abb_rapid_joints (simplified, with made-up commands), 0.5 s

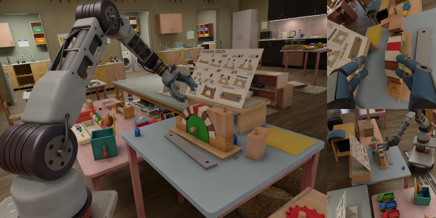R joints 19 41 80 127 -70 59, 859 -393 220, -24 -71 -66, -65 63 -43, 67, tips 19 -41 147, 18 41 147, -18 41 146, -18 -41 146. Torso joints 332. Base. Camera -126 -319 472, 95 5 -31, 2 -100 -9
MoveAbsJ [19.3,40.9,80.3,127.0,-69.8,59.4], v10, fine, tool0;
g_MoveTo 66.9;
Set_thumb [18.6,-41.5,146.7];
Set_index [18.4,41.4,146.7];
Set_middle [-18.4,41.4,146.3];
Set_ring [-18.4,-41.3,146.4];
Set_torso [331.9];
Set_base [0.0,0.0,0.0];

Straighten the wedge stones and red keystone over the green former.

MoveAbsJ [21.9,55.7,54.4,143.4,-90.9,42.6], v300, fine, tool0;
g_MoveTo 67.1;
Set_thumb [18.5,-40.9,146.7];
Set_index [18.4,41.8,146.5];
Set_middle [-18.4,41.7,146.3];
Set_ring [-18.4,-41.9,146.2];
